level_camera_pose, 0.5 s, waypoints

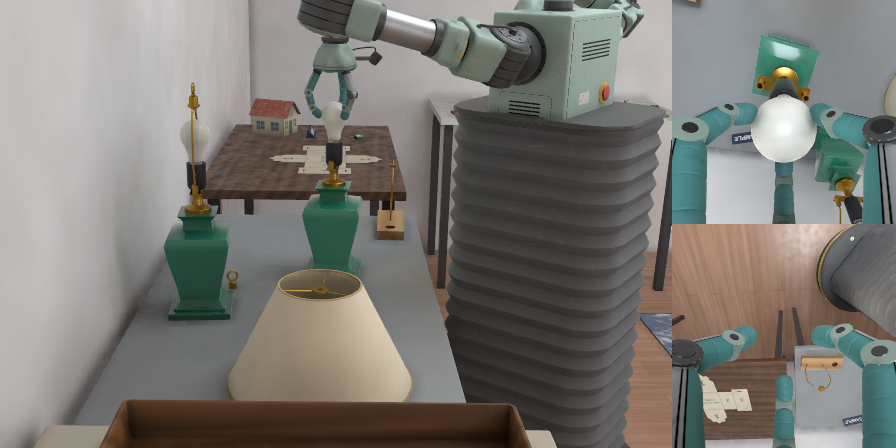R 523 249 2336, 0 100 0, -55 0 -84, 56, tips 0 -36 146, 31 18 146, -31 18 146. L 0 323 1844, 0 100 0, 62 0 -78, 52, tips 0 34 146, 29 -17 146, -30 -17 146. Base. Camera 1421, 0 30 95, 100 -1 0
R631562834500600500445500416056t500500500i500500500m500500500 L500581711500600500562500422052t500500500i500500500m500500500 B500500500

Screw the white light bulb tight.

L500581711500600500585500447062t500506500i505497500m496497500
